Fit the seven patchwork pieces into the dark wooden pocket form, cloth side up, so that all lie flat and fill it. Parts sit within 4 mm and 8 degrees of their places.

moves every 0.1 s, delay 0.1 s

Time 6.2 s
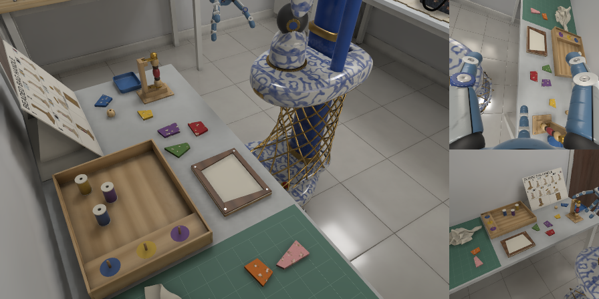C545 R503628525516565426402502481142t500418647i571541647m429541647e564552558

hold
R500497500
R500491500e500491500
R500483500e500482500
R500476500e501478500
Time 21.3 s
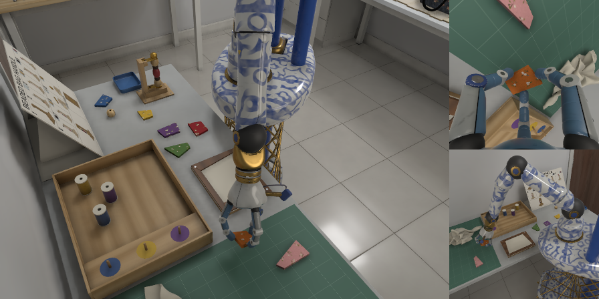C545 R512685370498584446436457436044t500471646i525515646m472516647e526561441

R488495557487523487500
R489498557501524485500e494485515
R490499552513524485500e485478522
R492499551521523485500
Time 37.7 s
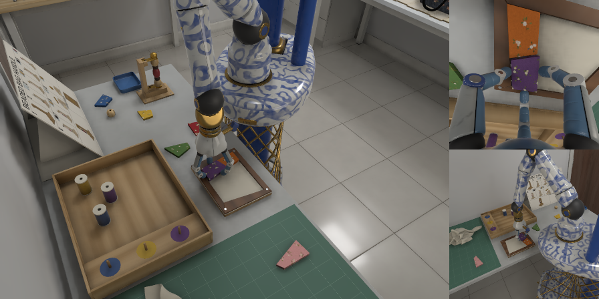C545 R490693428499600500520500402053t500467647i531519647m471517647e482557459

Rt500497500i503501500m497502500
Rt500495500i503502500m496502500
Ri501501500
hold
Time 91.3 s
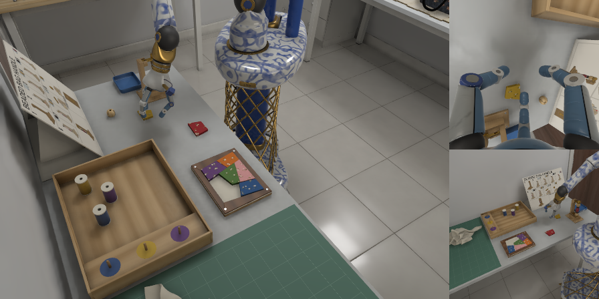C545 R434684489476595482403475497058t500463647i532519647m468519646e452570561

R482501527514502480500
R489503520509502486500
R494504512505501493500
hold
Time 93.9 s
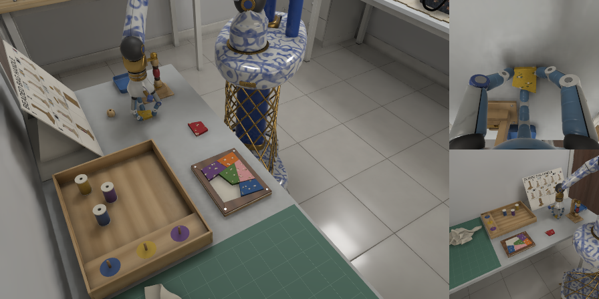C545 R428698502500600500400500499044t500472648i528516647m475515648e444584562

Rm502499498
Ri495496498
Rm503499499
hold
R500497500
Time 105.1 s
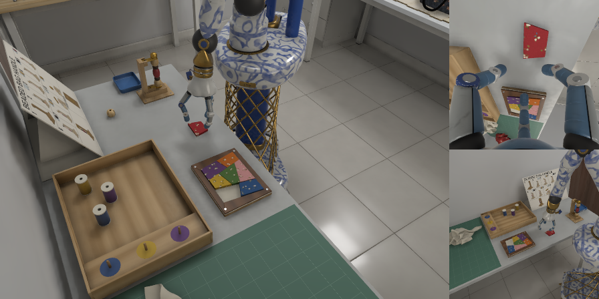C545 R479681473491598480600509500068t500458647i536521647m464521647e514548508

R493503517512501495500e521513479
R491508524516502493500e512519475
R493509520513502495500e504516480
R496509511506501497500e498511488
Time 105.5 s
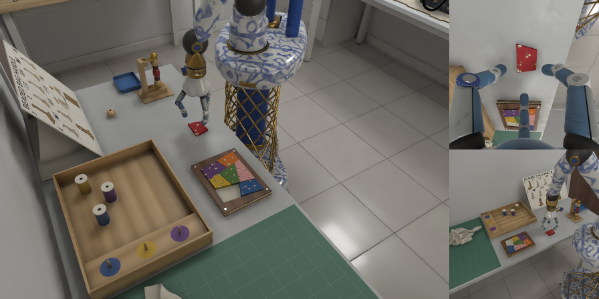C545 R477683480499600497600501499068t500458647i536521647m464521647e519552501

R499506504e497505495
Re499502498
hold
R500500500
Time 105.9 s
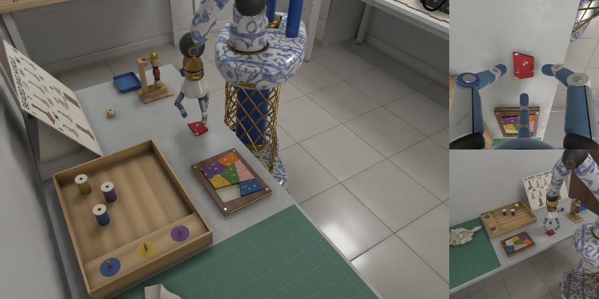C545 R477685482500600500600500498068t500458647i536521647m464521647e519555498

R500501500
R500507499
R500514499
R500521498501500501500
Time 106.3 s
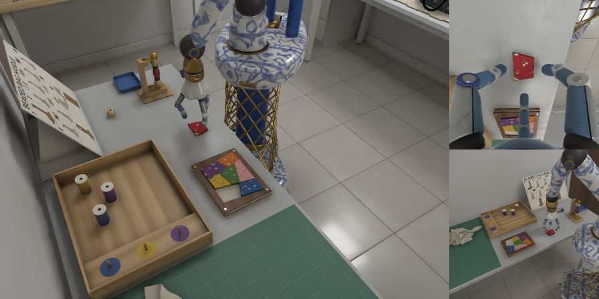C545 R477688482500600500600500498068t500458647i536521647m464521647e517557496

R501523499
R501521500500500500500
R500516500
R500510500
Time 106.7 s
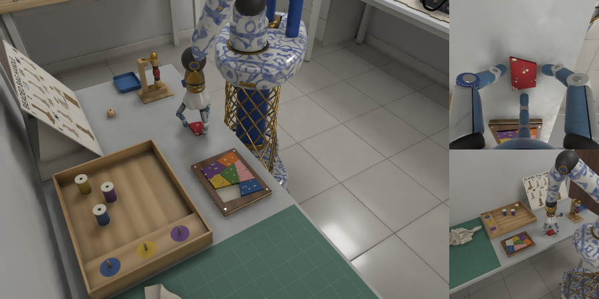C545 R477697482500600501600500499068t500458647i536521647m464521647e513563491

R500506500
R500503500
hold
hold
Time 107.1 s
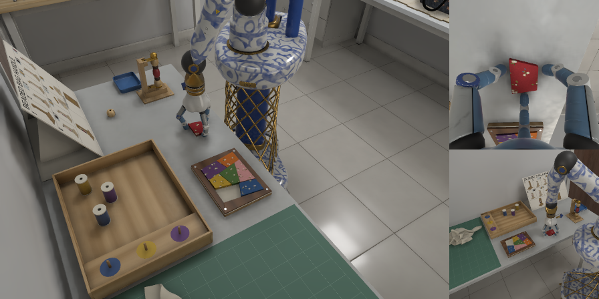C545 R477698481500600500600500499068t500458647i536521647m464521646e512563491

R500501500t500506500i496497500m504497500
R500500500t500511500i491495500m509494500
Rt500513500i490494500m510494500
Rt500513500i489494500m510494500
Rt500502499i497498499m502499500
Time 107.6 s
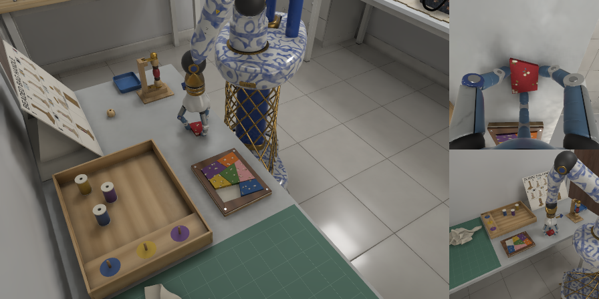C545 R477698481500600500600500499053t500467648i531518647m470517647e512563491

Rt500503498i496497498m503498499
Rm503498498
hold
Rm503499499
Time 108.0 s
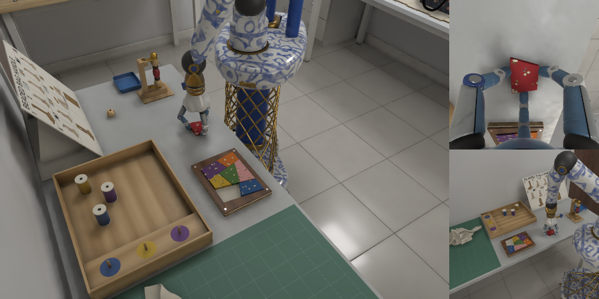C545 R477698481500600500600500498053t500467647i531518647m470517646e512563491

hold
R500498500
R500494500
R500490500
R500487501
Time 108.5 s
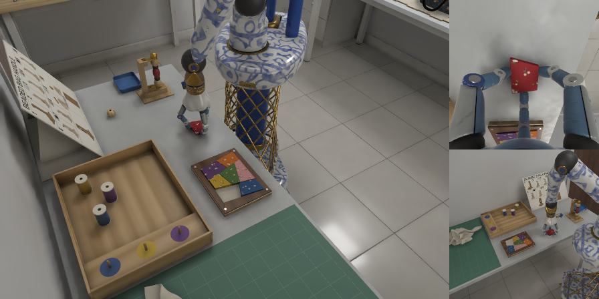C545 R477696481500600500600500499053t500467647i531518647m470517646e514562492

R500487500
R500489500
R500495500
hold
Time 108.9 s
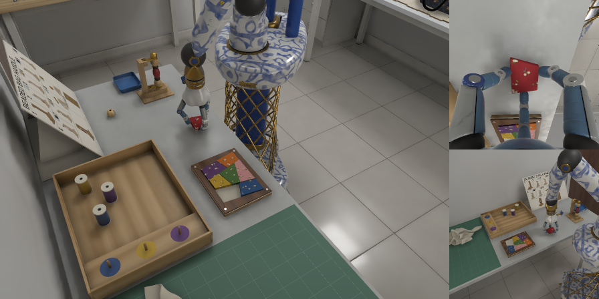C545 R477692482500600500600500498053t500467647i531518647m470517646e516559494

hold
R501491496499503501500
R503483491497508502500
R507480482491515503500
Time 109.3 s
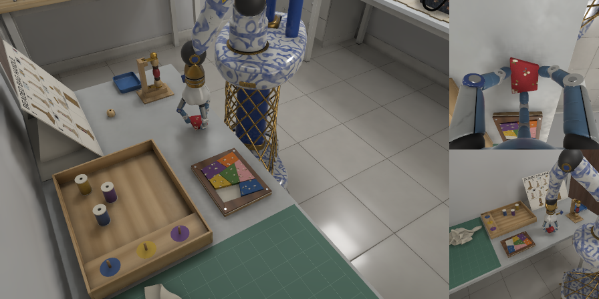C545 R477689480499600499600501495053t500467647i531518647m470517646e517559495

R510483475485520505500i496496498m504500499
R508489478485517504500
R506495485488511502500e479486519
R504497488489508501500
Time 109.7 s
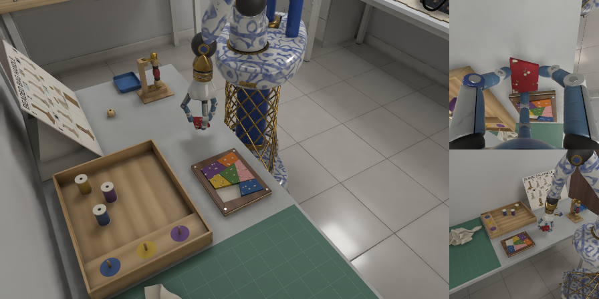C545 R481683470491598480595503470053t500467647i531518646m471518646e517550504

R504496489490507501500
R505496490491508501500i495497499m502498500
R505497488489508501500
R507498477482512500500
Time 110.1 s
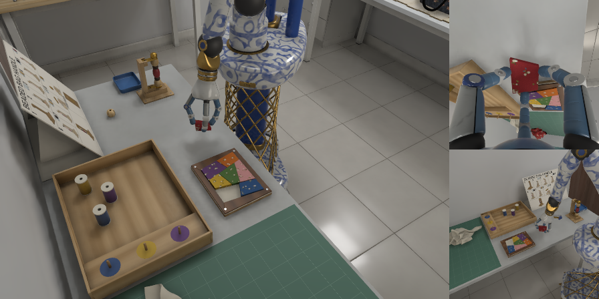C545 R483682466487594468591499459053t500467647i531518646m470518646e517549505

R508496465473518499500
R511495457470522494500
R514495454472523488500
R518497450478525480500
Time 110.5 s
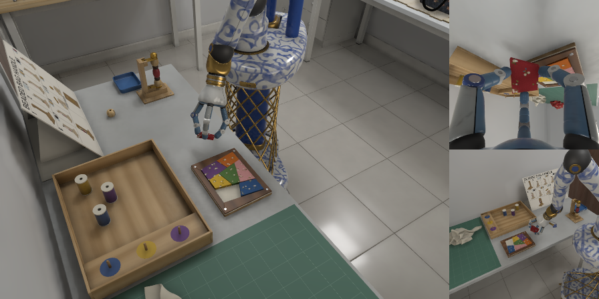C545 R487680448481578440574471440053t500467647i531518646m470518647e531557496

R519499446485525475500
R519501446498525472500
R518502451511522472500
R514501458520520476500
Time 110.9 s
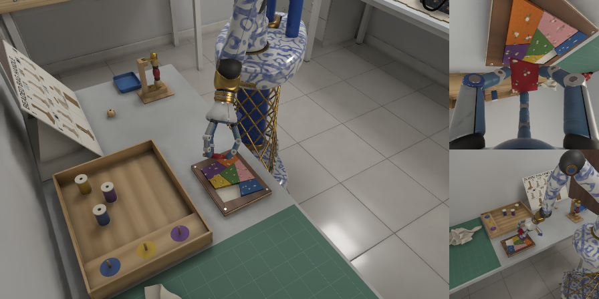C545 R496681427488581443533449421053t500467647i531518646m470518647e521558495

R508499463524518481500e427515498
R505499466527517484500
R506503469530517485500
R506508474528516488500
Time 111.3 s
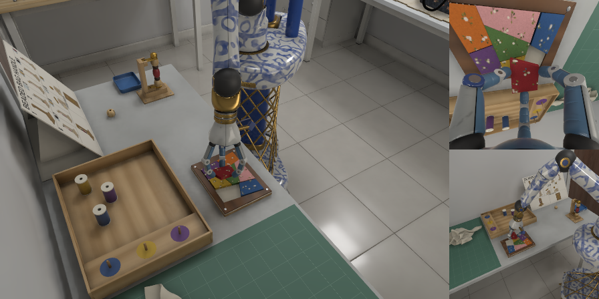C545 R499682413499598480500480402053t500467647i531518646m470518647e499570489

R506512480523515492500
R504513488513510496500
R502513494505505498500
R500509498501502500500
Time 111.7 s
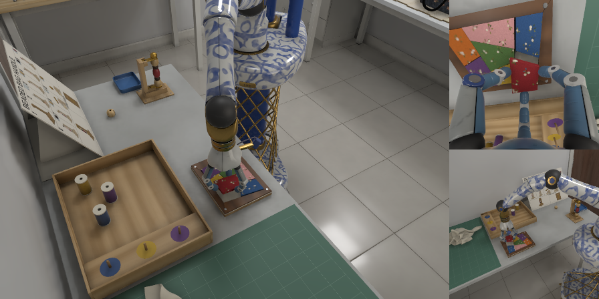C545 R501687408506600502484503401053t500467647i531518646m470518647e499588479

hold
hold
hold
R500503500
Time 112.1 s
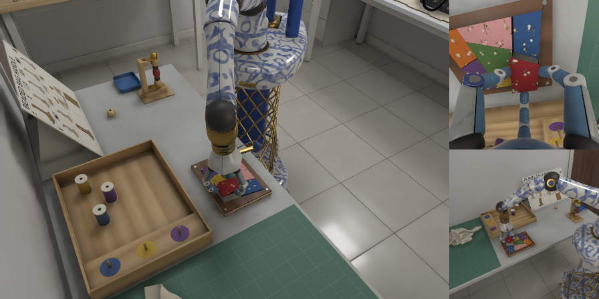C545 R501688408506600502484503401053t500467647i531518646m470518647e500589479

R501507499
R502508499500501500500
R501507500
R500506501
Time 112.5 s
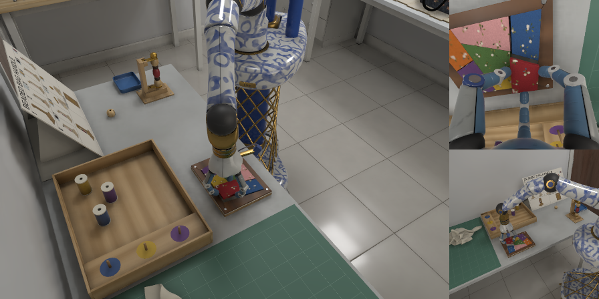C545 R502691407506600502483503402053t500467647i531518646m470518647e500591478

R499504500
hold
R500500500
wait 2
Rt500502499i497498499
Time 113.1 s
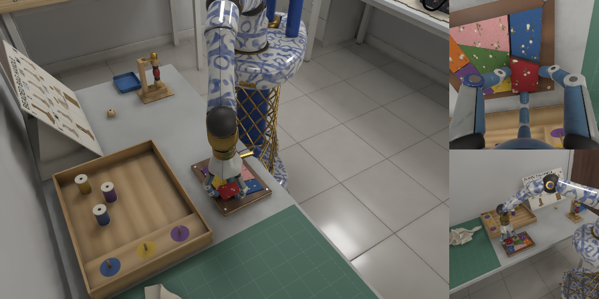C545 R501692407506600502483503402054t500466647i531518646m470518647e500591478

Rt500501500i499499500m501500500
Rt500499500i501500500m499500500
Rt500499500i501501500m499501500
Rt500498500i502501500m498501500
Rt500497500i502501500m497502500
Rt500494500i503502500m496502500
Ri502501500
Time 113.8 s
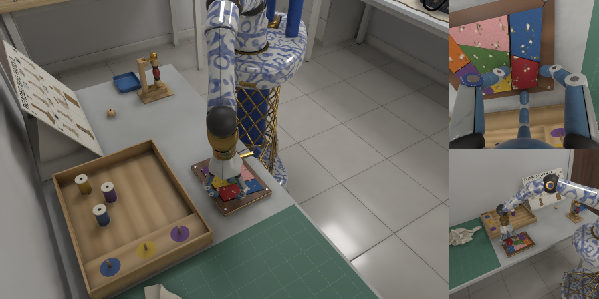C545 R501692407506600502483503402059t500463647i533519646m467519647e500591478

Rt500497500
hold
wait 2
R500494500t500495500i505503500m495502500
R500488500t500489500i510506500m490505500
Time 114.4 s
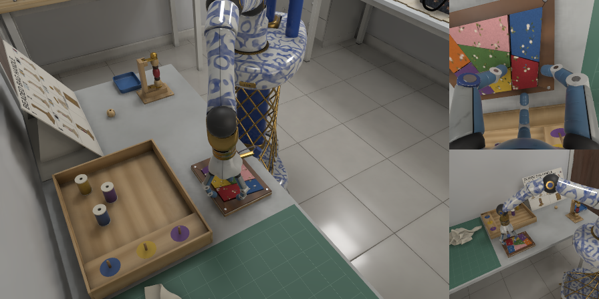C545 R501692407506600502483503402065t500459647i535520646m465521647e500591478

R500485500497500501500t500485500i514508500m486508500
R499485500493500502500t500485500i513508500m487508500
R498486500484500503500i509505500
R497487500477500505500
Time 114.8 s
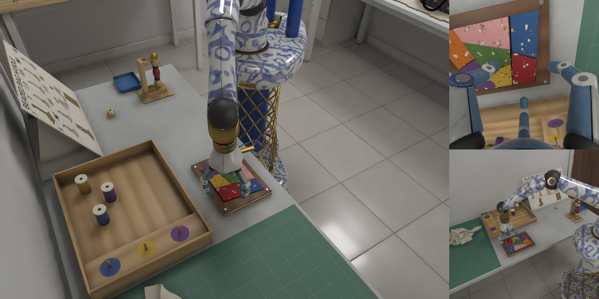C545 R501686407504600494483495402098t500442647i549529647m451528647e500581482

R497488501472501506500
R497489501469501507500
R497490501468501507500
R496487499470501506500
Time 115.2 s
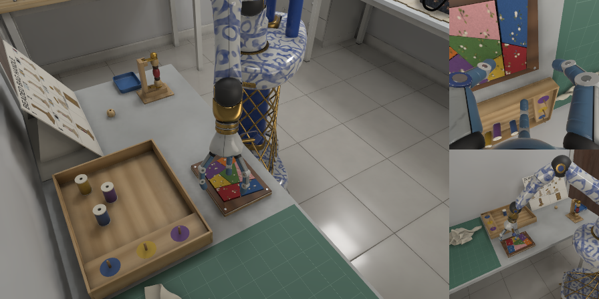C545 R499681406495589454484454413104t500440647i552530647m448530647e509566490

R490478494474501506500
R482471489481501507500
R479472485494501505500
R480479484505501502500
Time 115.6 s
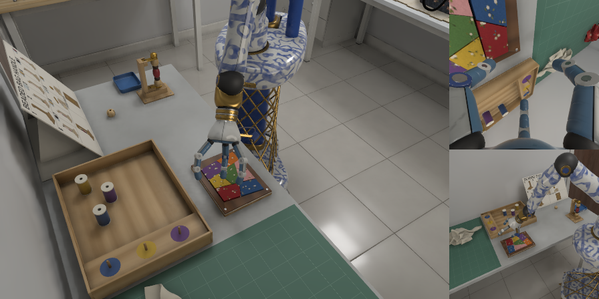C545 R494672403488569429488428432104t500440647i552530647m448530647e518562491

R485491489
R493503496
R499506499
hold
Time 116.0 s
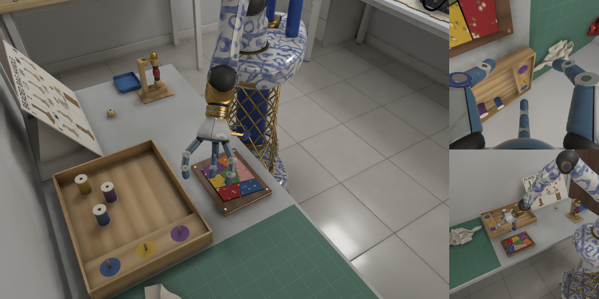C545 R489669399487573433488432428104t500440647i552530647m448530647e513562491

hold
hold
hold
hold
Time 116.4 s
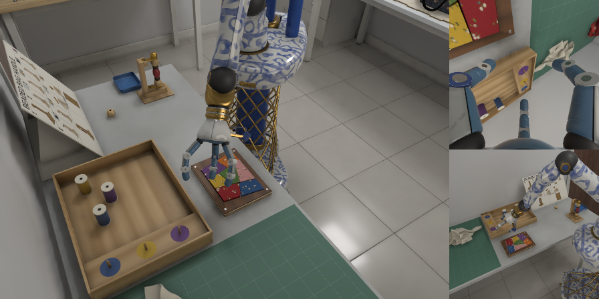C545 R489669399487573433488432428104t500440647i552530647m448530647e513563491

hold
hold
hold
hold
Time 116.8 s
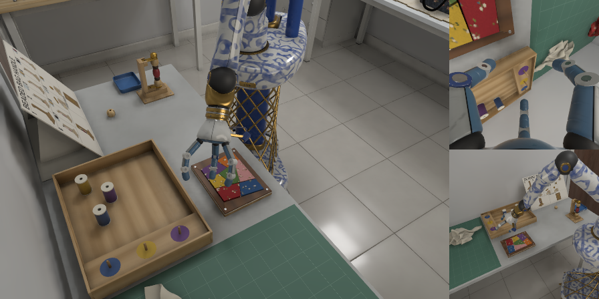C545 R489669399487573433488432428104t500440647i552530647m448530647e514563491

hold
hold
hold
hold
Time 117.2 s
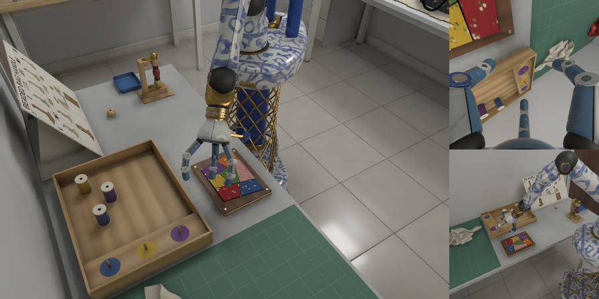C545 R489669399487573433488432428104t500440647i552530647m448530647e514563491

done
